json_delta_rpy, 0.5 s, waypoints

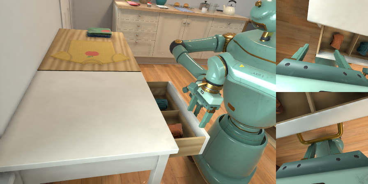R 400 2 689, 4 0 -100, -1 -100 0, 40. L 550 222 862, 10 0 -99, 1 -100 0, 85. Base. Camera 925 682 1280, -23 -81 -54, -97 20 12

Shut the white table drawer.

{"right": {"position": {"x": 92.2, "y": 1.4, "z": 0.0}, "rotation": {"roll": -0.1, "pitch": -10.8, "yaw": 0.1}}, "left": {"position": {"x": 1.0, "y": 0.5, "z": -1.9}, "rotation": {"roll": -0.1, "pitch": 0.2, "yaw": -0.2}}, "base": {"forward": -0.4, "left": 0.0, "turn_left": 0.0}}
